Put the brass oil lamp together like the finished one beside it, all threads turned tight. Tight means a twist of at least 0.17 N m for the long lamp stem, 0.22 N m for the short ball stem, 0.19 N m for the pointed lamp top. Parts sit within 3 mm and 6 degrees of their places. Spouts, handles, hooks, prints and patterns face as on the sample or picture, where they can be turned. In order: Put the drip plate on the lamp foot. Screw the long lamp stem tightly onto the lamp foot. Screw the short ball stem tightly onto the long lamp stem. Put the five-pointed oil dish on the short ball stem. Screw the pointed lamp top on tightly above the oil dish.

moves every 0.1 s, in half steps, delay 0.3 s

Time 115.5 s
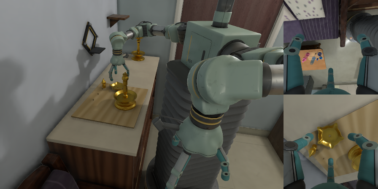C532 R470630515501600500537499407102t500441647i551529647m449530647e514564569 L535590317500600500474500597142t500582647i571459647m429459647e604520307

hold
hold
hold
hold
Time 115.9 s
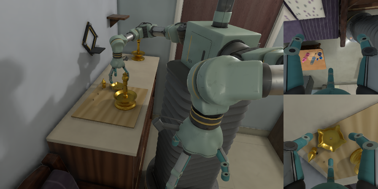C532 R470634515500600500538500407104t500440647i552530647m448530647e514566569 L535590317500600500474500597142t500582647i571459647m429459647e604520307

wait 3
R502498500
hold
hold
R501506498
R501518496500502500500
R498538492
R498552492500504500500
R498552492
R499544496
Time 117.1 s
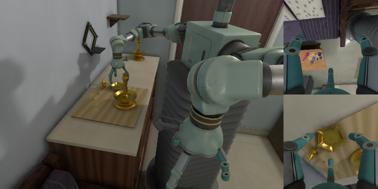C532 R469635515500600500537500407104t500440647i552530647m448530647e514566569 L535590317500600500474500597142t500582647i571459647m429459647e604520307

R500530498
R502522501
hold
R502504501
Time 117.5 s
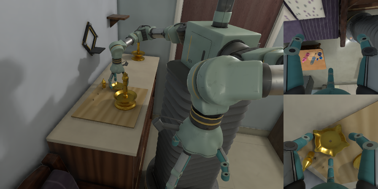C532 R469643513500600500536500407104t500440647i552530647m448530647e513570567 L535590317500600500474500597142t500582647i571459647m429459647e604520307

hold
Rt500505500i497498500m504498500
Rt500512500i490494500m510494500
Rm510494500
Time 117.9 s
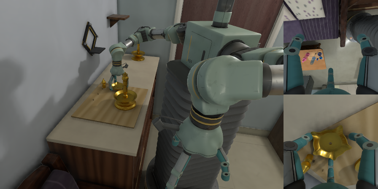C532 R469646513500600500536500407104t500440647i552530647m448530647e513572566 L535590317500600500474500597142t500582647i571459647m429459647e604520307

Rt500498500i499500500m501499500
Rt500500499i496497500m504498500
Rt500506499i489493499m510494499
Rt500510500i486492499m514492499
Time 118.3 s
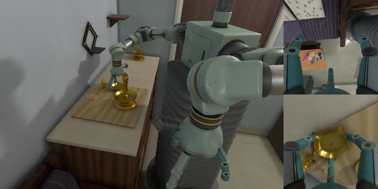C532 R469646513500600500536500407091t500446647i547527647m454526647e513572566 L535590317500600500474500597142t500582647i571459647m429459647e604520307

Rt500509500
Rt500515498i482491497m517491497
Rt500514498
hold
Rt500513499i484490498
hold
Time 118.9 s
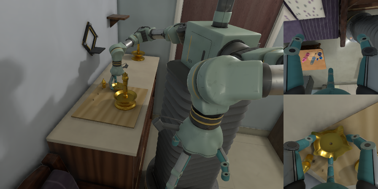C532 R469646513500600500536500407086t500448646i544526647m457524646e513572566 L535590317500600500474500597142t500582647i571459647m429459647e604520307

R502488501
R502472500
R506446490500494500500
R510418475500486500500e484464496
R516392457500478500500
R521378443500472500500
R525372436500468500500
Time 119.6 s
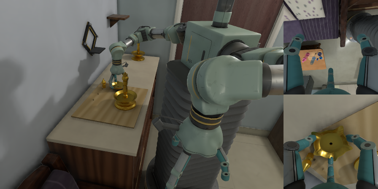C532 R469643513500600500536500407086t500448646i544526647m457524646e513571567 L535590317500600500474500597142t500582647i571459647m429459647e604520307

R526370431500466500500
R526368431500464500500
R526368431500464500500
R526370433500464498500
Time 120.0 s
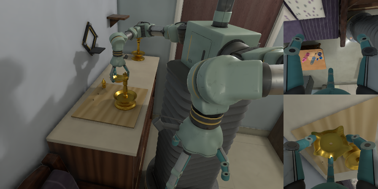C532 R471625505500600500549500413086t500448646i544526647m457524646e509563565 L535590317500600500474500597142t500582647i571459647m429459647e604520307

R528370431500466498500
R530380424500464498500
R534394409500464500500
R540424397500464500500
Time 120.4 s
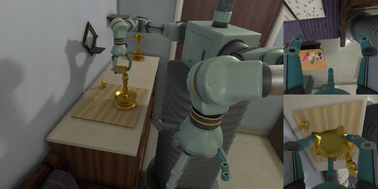C532 R475604494500600500566500425086t500448646i544526647m457524646e501555559 L535590317500600500474500597142t500582647i571459647m429459647e604520307

R542458390500466500500
R536494406500474500500
R524520440500484500500
R513528472
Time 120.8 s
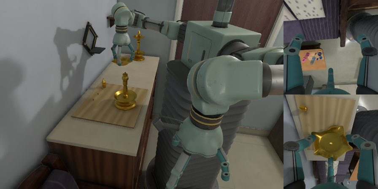C532 R480586479500600500580500440086t500448646i544526647m457524646e492544546 L535590317500600500474500597142t500582647i571459647m429459647e604520307

hold
R503508503
hold
hold
